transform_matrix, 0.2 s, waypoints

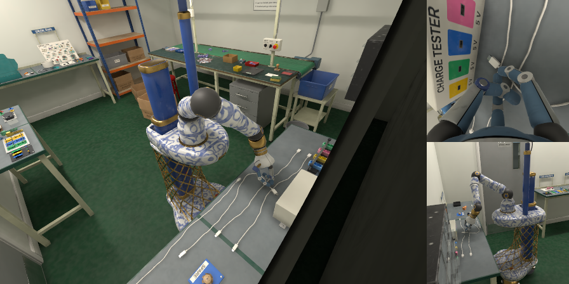R 495 65 37, 50 -15 -85, -81 26 -53, 14, tips 0 28 102, 7 4 147, -8 4 147. Base. Camera 724 -497 759, -56 54 -63, 73 68 -7
matrix: -0.296 -0.811 0.505 0.495 -0.955 0.256 -0.147 0.065 -0.010 -0.526 -0.851 0.037; gripper: 0.014; thumb: 0.000 0.028 0.102; index: 0.007 0.004 0.147; middle: -0.008 0.004 0.147
base: 0.000 0.000 0.000

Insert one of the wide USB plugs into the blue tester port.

matrix: -0.304 -0.824 0.478 0.498 -0.953 0.268 -0.144 0.064 -0.009 -0.499 -0.866 0.036; gripper: 0.006; thumb: 0.000 0.013 0.118; index: 0.005 0.003 0.139; middle: -0.006 0.003 0.139
